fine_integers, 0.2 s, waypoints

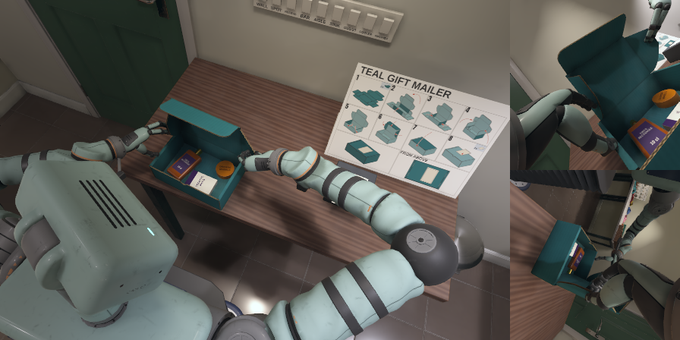R 515 -56 969, 67 45 -59, -59 80 -6, 0, tips 11 34 104, 17 43 105, 6 46 105. L 483 215 908, 47 -36 -81, -78 26 -57, 67, tips 16 -4 104, 17 -80 106, 4 -87 105. Base. Camera 91 -223 1686, 46 17 -87, 38 -93 2
51529,-5648,96888,-7226,20920,2931,0,1106,3398,10392,1748,4283,10536,611,4623,10495,48273,21473,90829,-15745,23307,-8730,6654,1619,-443,10414,1748,-8031,10620,350,-8682,10502,0,0,0

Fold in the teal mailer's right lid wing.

51061,-5305,96764,-5344,21142,2138,0,1812,6722,8375,1569,2053,9243,396,3375,9780,48457,21349,90260,-15726,23218,-8841,7418,1617,343,10361,1747,-7932,10620,350,-8660,10504,-12,10,0
